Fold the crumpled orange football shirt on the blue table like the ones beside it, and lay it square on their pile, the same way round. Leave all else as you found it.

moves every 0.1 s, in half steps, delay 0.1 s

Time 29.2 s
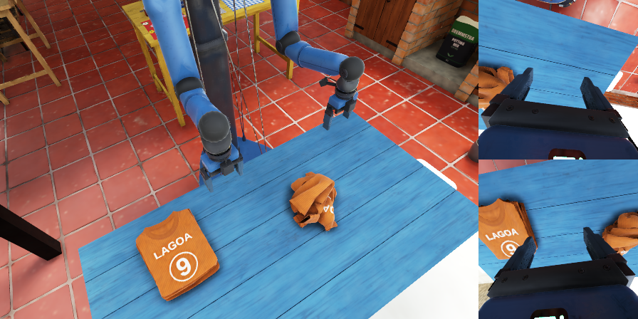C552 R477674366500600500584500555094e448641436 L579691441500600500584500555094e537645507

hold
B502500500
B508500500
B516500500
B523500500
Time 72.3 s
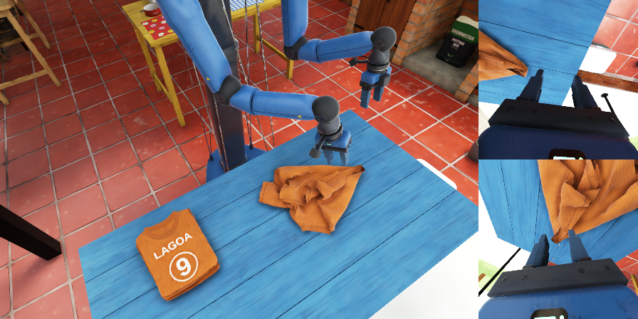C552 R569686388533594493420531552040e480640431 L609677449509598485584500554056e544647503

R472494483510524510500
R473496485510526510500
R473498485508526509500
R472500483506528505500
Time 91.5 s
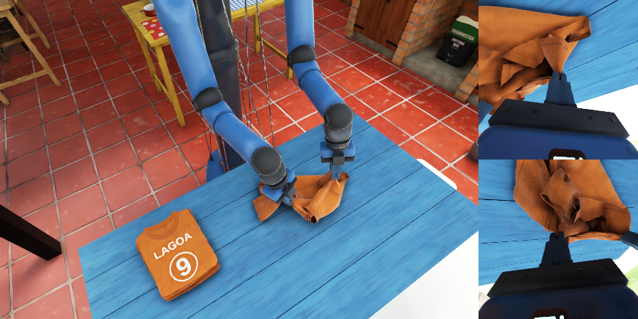C552 R525691357531595501560479577004e464642423 L567690379513597480598485489002e544639469

R495454496486478497500 L507458507498514494500
R495454496484478499500 L507456507498514494500
R492454496481480501500 L508454504497512492500
R494452495479484502500 L508454504495510489500
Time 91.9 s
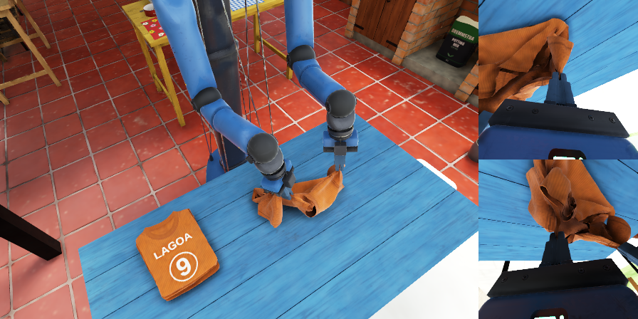C552 R524682356532595496548488587004e463643424 L568682380515596477596481481002e544640471

R494452495479486505500 L506454505494510487500
R492452496479484505500 L506454505492512488500
R492450496479484505500 L506452505492512488500
R494450495479486505500 L506452505494510487500
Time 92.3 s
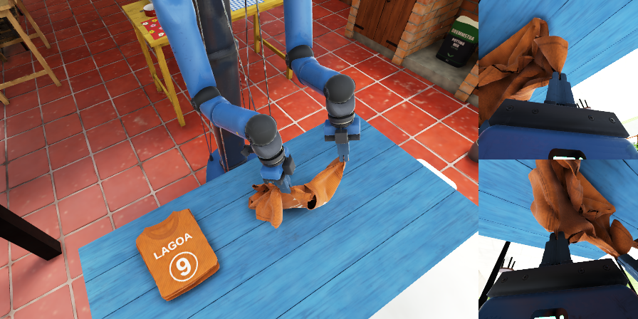C552 R522670355530594483536505593004e462643426 L570670382522593470592470473002e543641474

R494448495478486503500 L505452507494510487500
R494448495478484503500 L505452507492512488500
R494448495477484506500 L505450507492512488500
R494448495477486506500 L506450505494510487500
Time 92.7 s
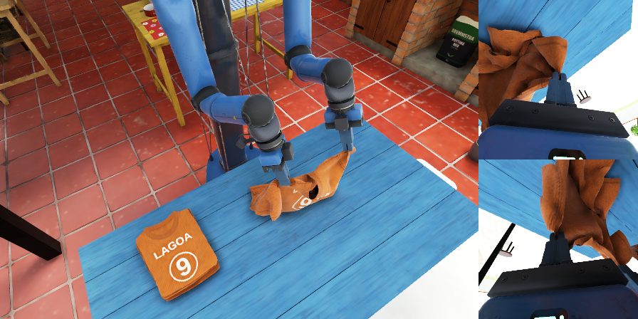C552 R521658353530591471524522594004e462644427 L571659383527589463586460468002e543642476

R494448495479486505500 L505452504494512487500
R495450496479484505500 L502452503493512490500
R495450496478484503500 L503452505493510490500
R495450496478486503500 L503452505494510487500
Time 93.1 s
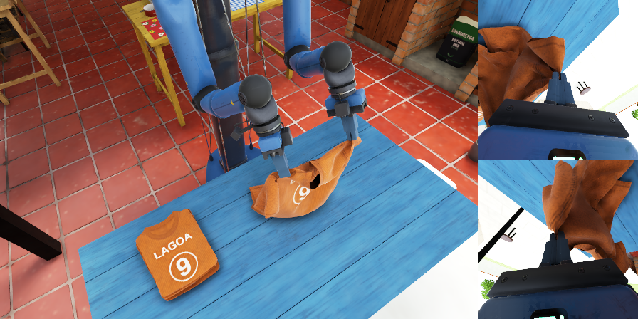C552 R520648352531587461514537592004e463644427 L572650384530585457580453463002e542642476

R495448496479486505500 L502452503494512487500
R497450495479486505500 L502452503492512488500
R497452495476486504500 L502454503492510488500
R498452497476486504500 L502456503492510488500
